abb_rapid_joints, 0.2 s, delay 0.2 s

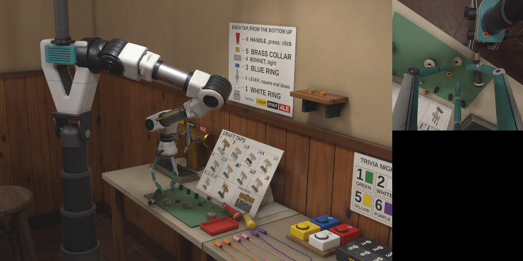R joints 34 74 -94 137 34 -67 15, 254 -283 86, 0 0 -100, 48 87 0, 51, tips 0 -32 199, 28 16 200, -28 16 200. Torso joints 528. Base. Camera -1595 -1310 882, 87 42 -25, 43 -90 0
MoveAbsJ [34.3,74.2,-93.6,137.1,33.7,-66.7,15.2], vmax, fine, tool0;
g_MoveTo 51.5;
Set_thumb [0.0,-32.0,199.1];
Set_index [27.8,16.1,199.5];
Set_middle [-28.0,16.2,199.7];
Set_torso [528.3];
Set_base [0.0,0.0,0.0];

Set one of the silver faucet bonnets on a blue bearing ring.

MoveAbsJ [31.7,75.0,-95.0,136.6,30.1,-64.3,14.6], vmax, fine, tool0;
g_MoveTo 51.2;
Set_index [27.9,16.2,199.4];
Set_middle [-27.6,15.7,199.6];
Set_base [0.0,0.1,0.0];
